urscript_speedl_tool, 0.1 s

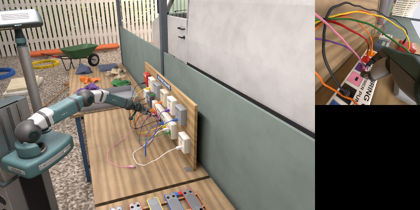R -78 820 1700, 82 56 9, -18 10 98, 4, tips 15 33 125, 16 59 125, 7 45 63. Base. Camera 964, -2 40 92, 100 4 0

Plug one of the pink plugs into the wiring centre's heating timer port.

speedl(in_tool([0.013, -0.028, 0.046, 0.10, 0.40, 0.41]), a=5)
rq_move(255)
set_thumb([0.000, 0.000, 0.000])
set_index([0.000, 0.000, 0.000])
set_middle([0.000, 0.000, 0.000])
set_base([0.000, 0.000, 0.00])
